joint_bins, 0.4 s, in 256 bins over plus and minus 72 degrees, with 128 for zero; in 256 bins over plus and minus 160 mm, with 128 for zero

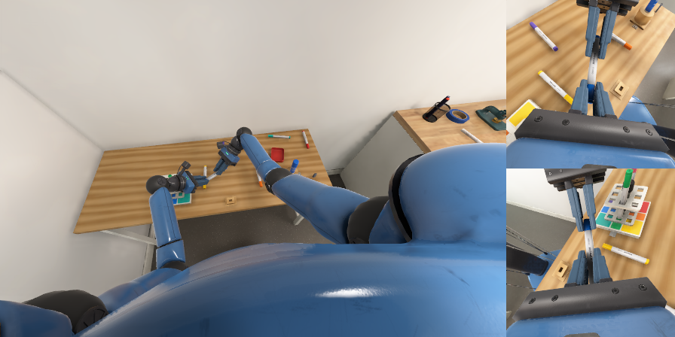R joints -10 36 47 51 -98 75, 551 37 142, -34 72 -61, 91 42 0, 15. L joints 6 3 99 42 -86 112, 518 109 141, 29 -65 -71, -91 -41 0, 15. Torso joints 782. Base. Camera 96 -18 872, 50 -14 -86, -27 -96 0

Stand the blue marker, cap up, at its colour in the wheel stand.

128 128 128 128 128 128 92 128 128 128 128 128 128 0 128 128 128 128
